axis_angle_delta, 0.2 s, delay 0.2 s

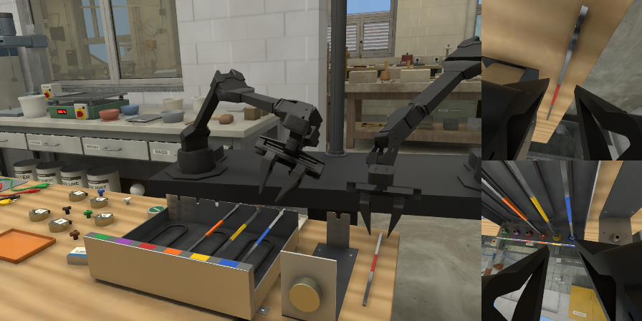R 536 -94 958, 70 -33 -63, 13 93 -34, 34. L 443 125 846, 34 -6 -94, 15 99 -1, 34. Camera 1230 69 1239, -91 -29 -28, -29 96 -5

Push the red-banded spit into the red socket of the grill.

right rotation: -0.87 0.48 -0.05 0.1
left position: 0.8 -0.3 -1.1; rotation: -0.25 -0.86 0.45 0.1; gripper: 1.4
